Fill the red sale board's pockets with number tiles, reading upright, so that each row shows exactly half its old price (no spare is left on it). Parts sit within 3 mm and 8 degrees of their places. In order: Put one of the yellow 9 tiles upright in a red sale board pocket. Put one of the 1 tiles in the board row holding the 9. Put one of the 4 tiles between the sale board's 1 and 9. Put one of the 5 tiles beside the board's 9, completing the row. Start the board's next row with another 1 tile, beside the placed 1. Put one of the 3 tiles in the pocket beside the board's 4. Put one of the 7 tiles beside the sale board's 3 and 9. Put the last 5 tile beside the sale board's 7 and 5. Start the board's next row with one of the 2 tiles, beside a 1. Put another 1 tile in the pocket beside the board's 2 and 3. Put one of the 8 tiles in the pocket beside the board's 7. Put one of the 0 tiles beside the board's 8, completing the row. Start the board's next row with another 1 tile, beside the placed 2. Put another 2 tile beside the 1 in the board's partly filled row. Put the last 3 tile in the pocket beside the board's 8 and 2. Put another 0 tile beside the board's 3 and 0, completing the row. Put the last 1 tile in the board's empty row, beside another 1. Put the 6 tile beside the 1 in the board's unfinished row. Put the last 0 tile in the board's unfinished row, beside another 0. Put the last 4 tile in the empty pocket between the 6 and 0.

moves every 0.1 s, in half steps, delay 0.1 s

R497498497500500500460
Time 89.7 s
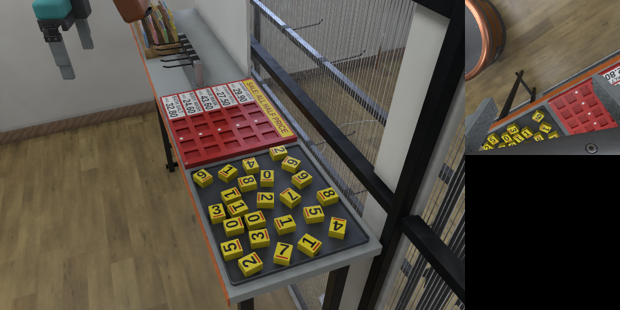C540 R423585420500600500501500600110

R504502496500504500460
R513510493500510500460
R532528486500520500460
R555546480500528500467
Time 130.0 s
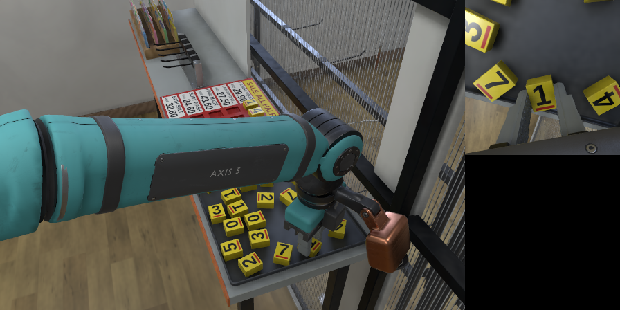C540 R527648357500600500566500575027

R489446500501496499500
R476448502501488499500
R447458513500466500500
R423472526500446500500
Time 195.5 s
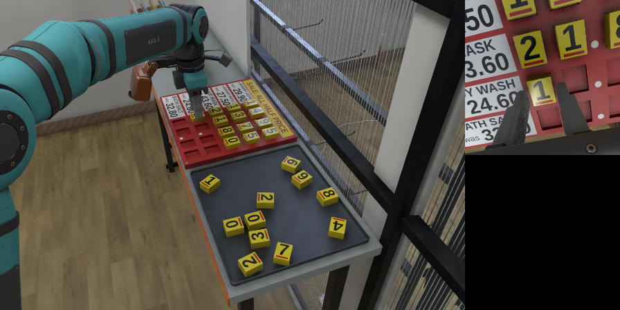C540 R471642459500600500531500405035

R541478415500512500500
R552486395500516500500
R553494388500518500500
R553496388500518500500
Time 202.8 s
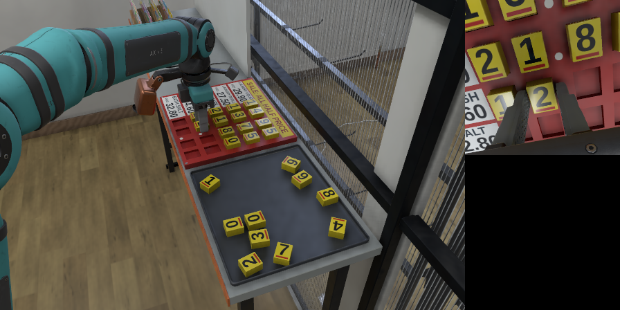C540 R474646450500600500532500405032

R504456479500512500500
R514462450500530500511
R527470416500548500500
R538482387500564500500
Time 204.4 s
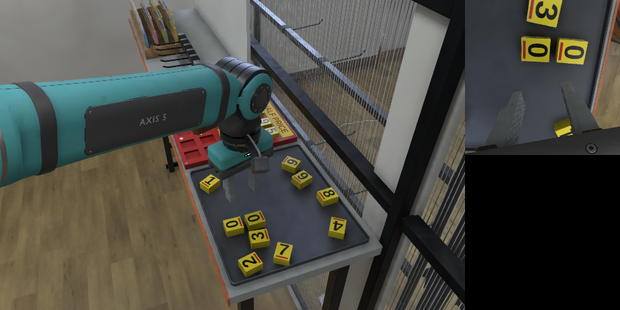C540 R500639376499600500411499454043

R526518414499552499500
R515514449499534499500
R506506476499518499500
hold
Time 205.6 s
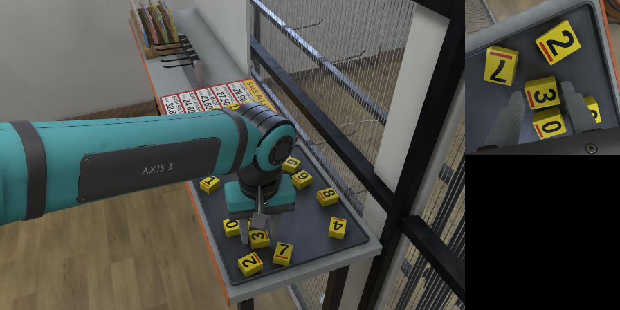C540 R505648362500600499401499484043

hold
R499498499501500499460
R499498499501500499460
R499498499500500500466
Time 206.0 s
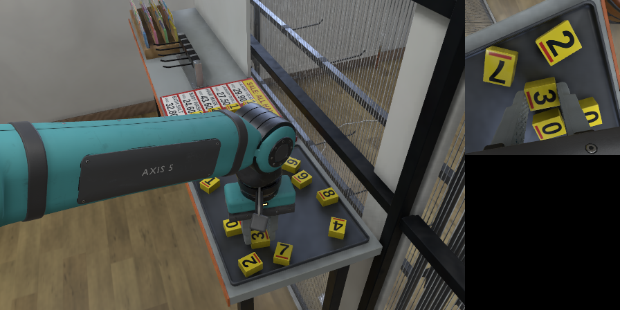C540 R505648362500600500401500484033

R499498499500500500500
hold
hold
R497478497
R499460499
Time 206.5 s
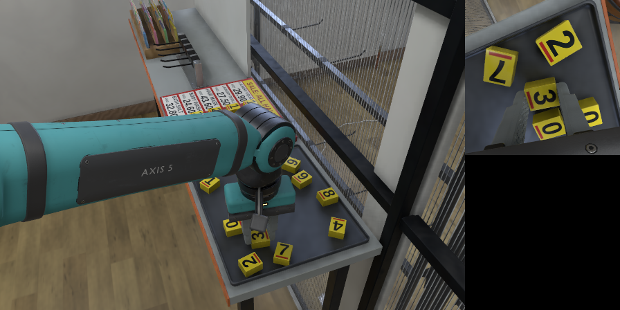C540 R505648362500600500401500484033

R497444500500504500500
R495446509500512500500
R489458526500534500500
R483472544500556500500
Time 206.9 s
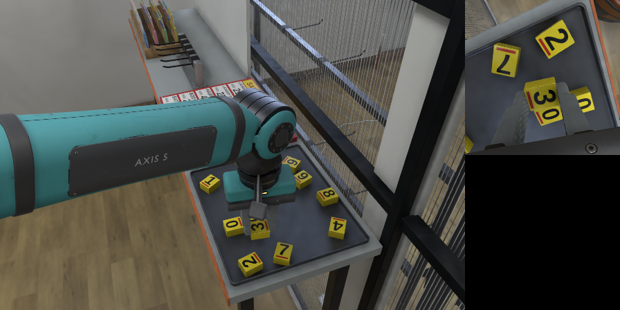C540 R504639363500600500401500488033

R478486562500570500500
R475494567500576500500
R474496572501578499500
R472496570501580499500
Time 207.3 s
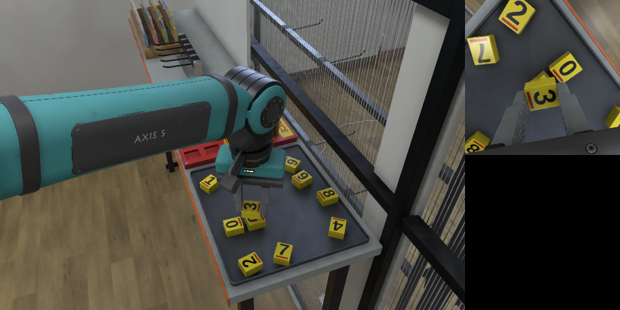C540 R501637373500600499405500530033

R472498570501580499500
R474498572501578501500
R474498572501578501500
R474498572500580500500
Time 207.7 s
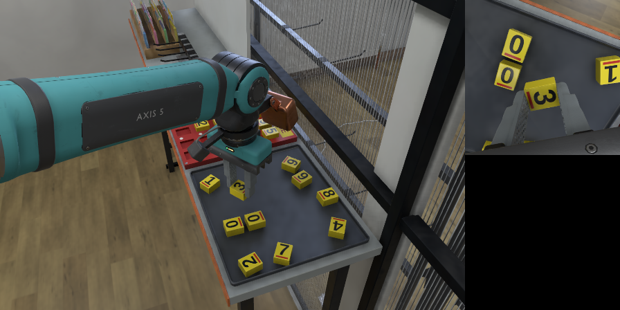C540 R496637386500600500430500572033

R472496570501580499500
R472496570501580499500
R475498570500578500500
R474496572500578500500
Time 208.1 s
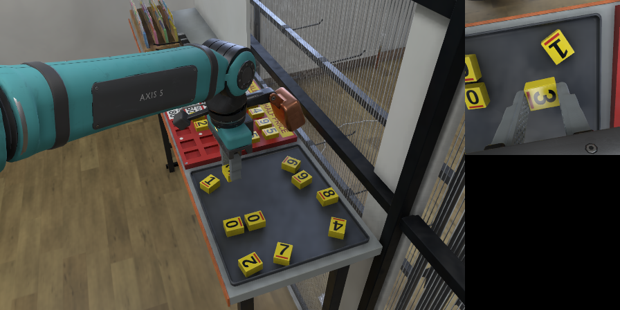C540 R491637399500600500473500596033

R475498570500578500500
R472496570501580501500
R472498570501580501500
R474498572500580500500
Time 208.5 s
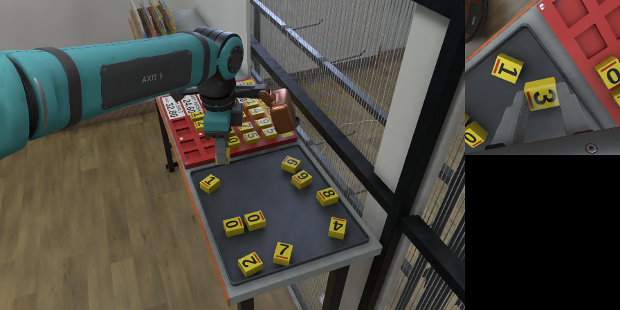C540 R487637412500600500522500598033

R474498572500578500500
R475498570500578500500
R474502569501578501500
R474506569500580500500
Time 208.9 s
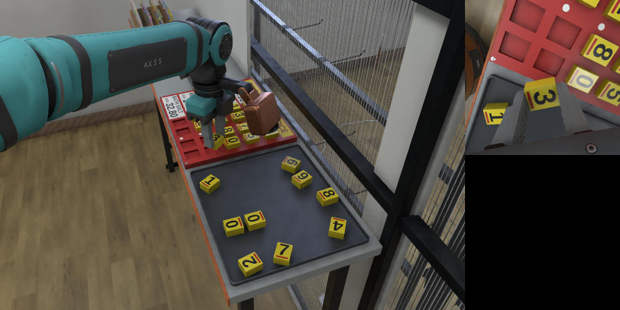C540 R482637425500600500565500576033

R475516564500576500500
R478526556500570500500
R486532536501550501500
R492528517501528501500
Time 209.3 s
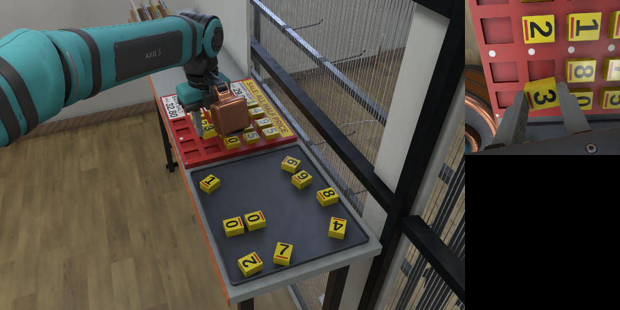C540 R478641436500600500592500539033

R497518503
hold
hold
R499496499
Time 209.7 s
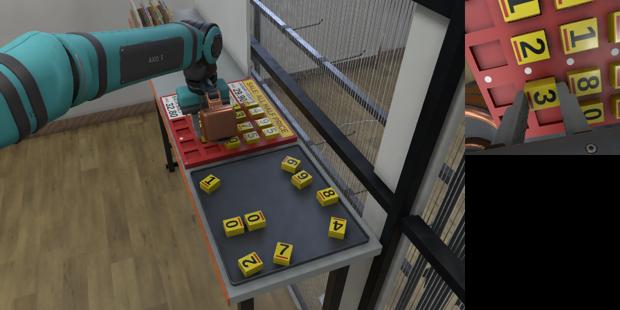C540 R478644438500600500595500532033

hold
R499498499500502500500
R499502499
R499506499
R499510499
R497512497
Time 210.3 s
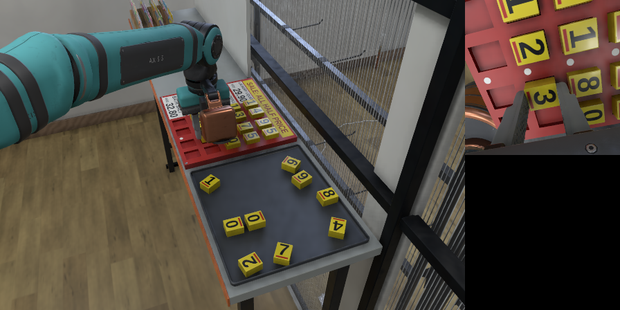C540 R478645438499600500595500531033

hold
hold
hold
R499498499500500497510
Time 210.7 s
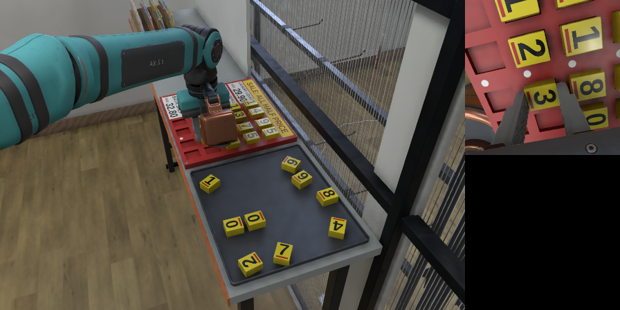C540 R478647437499600500595500531033

R499498499500500497505
hold
R499496499500500500500
hold
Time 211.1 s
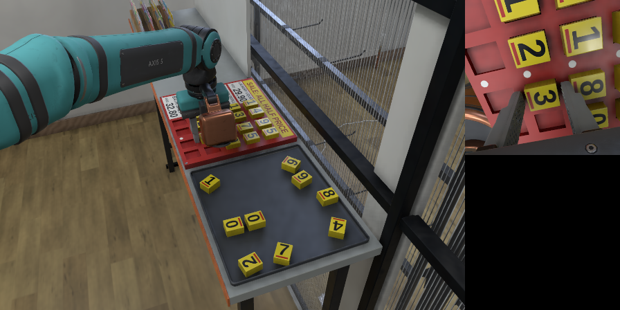C540 R478647437501600500595500531043

hold
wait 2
R499496499
R499482499
R498468496
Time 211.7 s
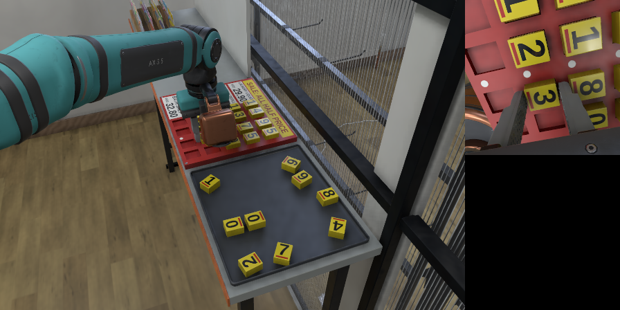C540 R478646438500600500595500531038

R502456486500492500500
R509456470500480500500
R521466443500460500500
R530478416500442500500
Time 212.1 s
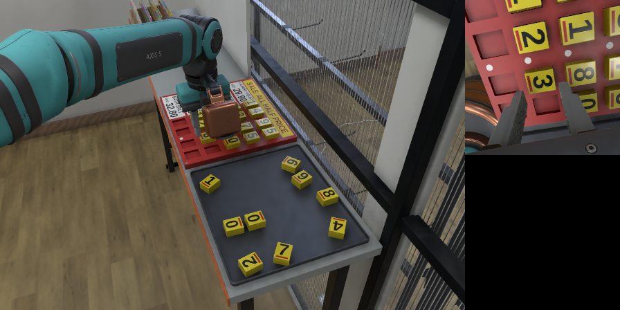C540 R479640433500600500591500541038

R535488396500430500500
R539492388500428500500
R540496387500428500500
R540498387500428500500
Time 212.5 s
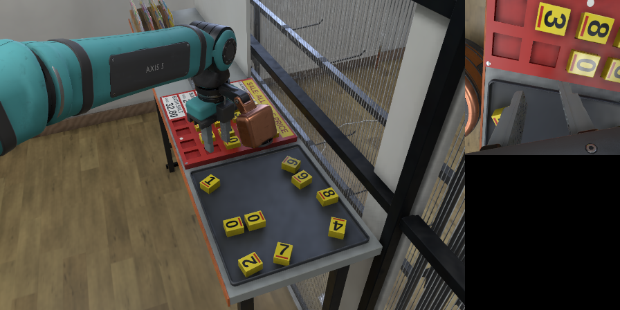C540 R487638415500600500565500576038

R540498387501426499500
R540496387500426497500
R540500387500426497500
R539502386499428499500
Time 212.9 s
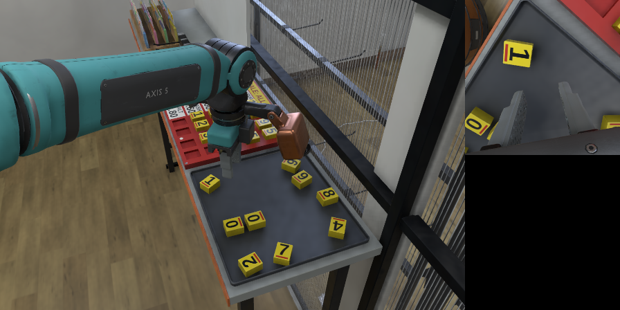C540 R495638395500600501525499597038

R539508388499428499500
R538514393499430499500
R530516416500438500500
R521516440500452500500
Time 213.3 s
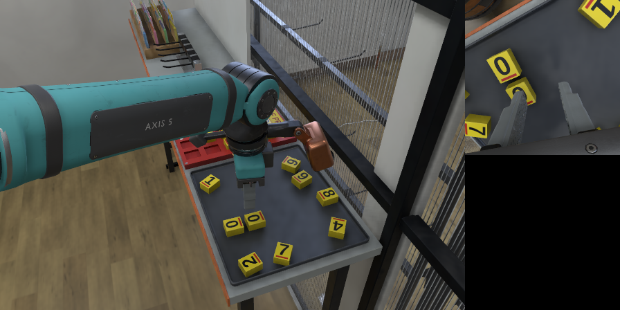C540 R502641376500600500482500598038

R510510469500472500500
hold
hold
hold
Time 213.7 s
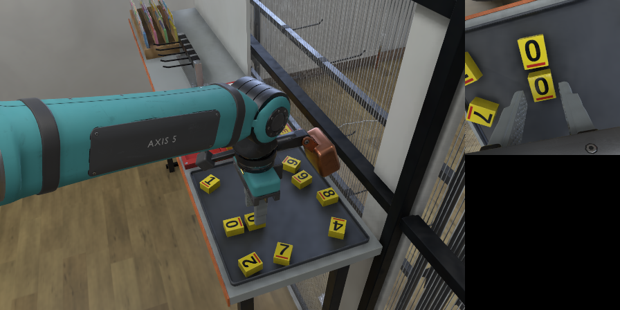C540 R503643373499600500470500595038

R497512497
R497524497
R497530497
R499522499
R499510499
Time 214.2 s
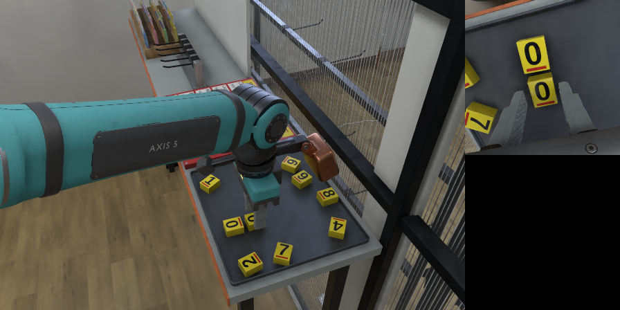C540 R503647372499600500470500595038

hold
hold
R499498499500500500462
hold
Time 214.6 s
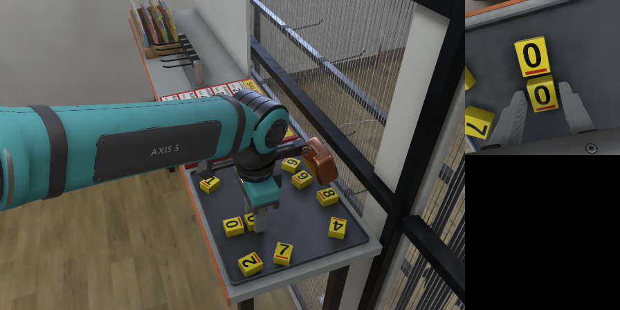C540 R503648372499600500470500595038

hold
hold
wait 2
R499478499
R499460499
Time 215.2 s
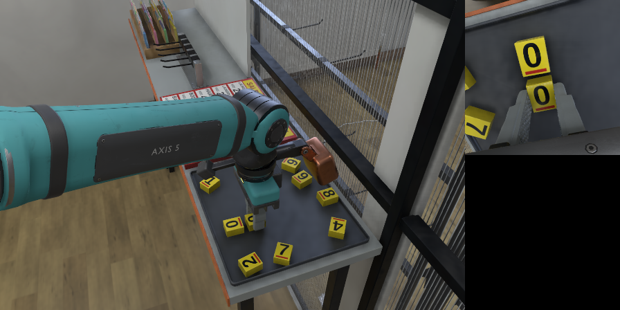C540 R503647372499600500470500595027

R497444500501496499500
R496446504501488499500
R491458516500468500500
R487472529500446500500
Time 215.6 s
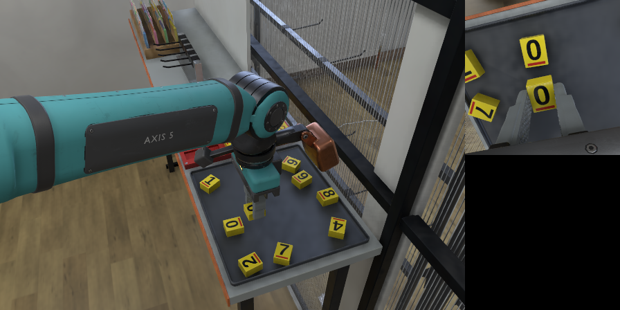C540 R503638373500600500463499593027

R481486540500430500500
R480492544500424500500
R480496547500424500500
R480498547500424500500
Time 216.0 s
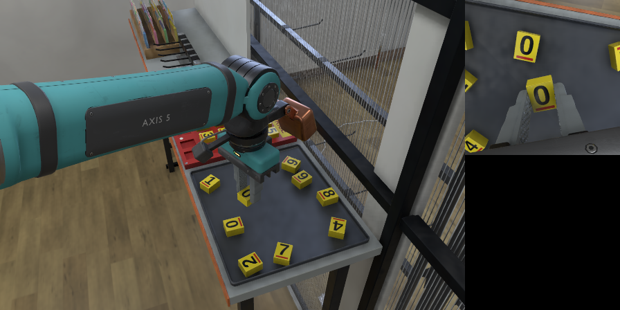C540 R500637381500600500426500567027

R480498547501424501500
R479496546501424501500
R479496546501424501500
R479498546500424500500
